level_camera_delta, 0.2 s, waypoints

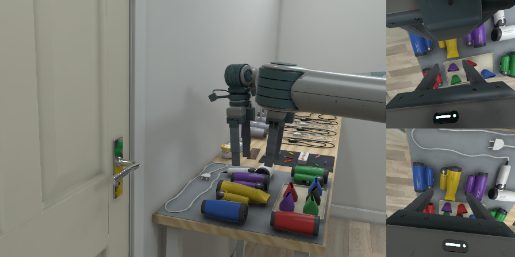R 168 401 1332, 9 99 -7, 39 4 92, 106. L 256 388 1287, -7 100 3, 39 0 92, 75. Camera 549, 1 23 97, 100 -4 0

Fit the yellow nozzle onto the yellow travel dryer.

done
